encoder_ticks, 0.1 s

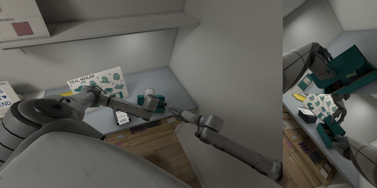R joints 39 47 -78 111 35 -33 19, 511 -66 118, 4 8 -100, 41 91 9, 39, tips 30 105 101, 29 155 104, 4 166 110, -19 153 110. L joints 33 41 -74 112 -7 -95 107, 570 196 162, 21 11 -97, -86 -46 -24, 38, tips 14 -23 134, 26 -77 135, 7 -77 135, -11 -44 71. Torso joints 926. Base. Head 28 52. Camera 122 35 817, 54 29 -79, 47 -88 0
2492,2578,1156,3308,2443,1674,2262,39,30,105,101,29,155,104,4,166,110,-19,153,110,2421,2509,1206,3318,1971,965,3269,38,14,-23,134,26,-77,135,7,-77,135,-11,-44,71,926,0,0,2048,2369,2637

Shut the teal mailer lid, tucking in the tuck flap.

2492,2578,1156,3308,2443,1673,2262,39,30,105,101,30,155,104,4,166,110,-19,156,105,2406,2488,1171,3284,1882,951,3301,21,15,-30,133,25,-74,135,7,-75,134,-11,-44,70,925,0,0,2048,2368,2637
